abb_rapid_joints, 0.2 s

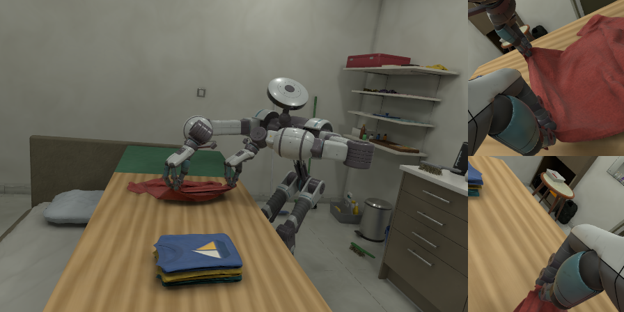R joints 125 15 -81 68 53 -77 60, 987 38 102, 2 0 -100, 99 -10 2, 0, tips 19 49 153, 30 62 155, 5 64 155. L joints 131 50 -92 123 58 -73 68, 711 103 88, 2 -1 -100, -98 18 -2, 0, tips 22 -46 154, 31 -63 155, 7 -59 154. Torso joints 274. Base. Camera 1806 1047 551, -74 -64 -22, -67 73 11
T_ROB_R: MoveAbsJ [124.6,14.7,-81.4,68.0,52.5,-76.9,60.4], vmax, fine, tool0;
T_ROB_R: g_MoveTo 0.0;
T_ROB_R: Set_thumb [18.5,49.0,153.4];
T_ROB_R: Set_index [30.4,62.0,154.7];
T_ROB_R: Set_middle [4.8,64.2,154.7];
T_ROB_L: MoveAbsJ [131.3,50.5,-92.2,123.4,58.3,-72.9,68.1], vmax, fine, tool0;
T_ROB_L: g_MoveTo 0.0;
T_ROB_L: Set_thumb [21.8,-46.1,153.6];
T_ROB_L: Set_index [30.9,-62.6,154.8];
T_ROB_L: Set_middle [6.6,-58.6,153.7];
Set_torso [274.2];
Set_base [0.0,0.0,0.0];

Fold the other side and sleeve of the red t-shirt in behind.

T_ROB_R: MoveAbsJ [126.1,17.1,-80.5,69.3,54.2,-78.7,59.2], vmax, fine, tool0;
T_ROB_R: Set_thumb [25.8,85.7,136.2];
T_ROB_R: Set_index [28.1,37.3,142.7];
T_ROB_R: Set_middle [6.7,51.5,148.2];
T_ROB_L: MoveAbsJ [133.3,48.1,-90.6,122.4,61.9,-75.0,67.1], vmax, fine, tool0;
T_ROB_L: Set_thumb [26.2,-82.6,137.1];
T_ROB_L: Set_index [28.0,-39.1,143.0];
T_ROB_L: Set_middle [6.9,-48.5,148.1];
Set_base [0.1,0.1,0.0];
